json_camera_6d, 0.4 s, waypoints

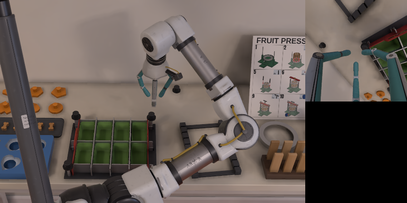R 6 -14 1530, -2 57 82, -89 37 -28, 35, tips 0 -24 199, 21 12 199, -20 11 199. Base. Camera 1980, 3 -74 -67
{"arm": {"position": [0.006, -0.014, 1.530], "rotation": [0.461, 0.735, -0.498, -0.887, 0.367, -0.279], "gripper": 0.035, "thumb": [0.000, -0.024, 0.199], "index": [0.021, 0.012, 0.199], "middle": [-0.020, 0.011, 0.199]}, "base": [0.000, 0.000, 0.000]}

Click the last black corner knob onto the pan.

{"arm": {"position": [0.076, -0.120, 1.628], "rotation": [0.452, 0.747, -0.487, -0.892, 0.362, -0.273], "gripper": 0.034, "thumb": [0.000, -0.024, 0.199], "index": [0.020, 0.011, 0.199], "middle": [-0.021, 0.011, 0.199]}, "base": [0.000, 0.000, 0.000]}
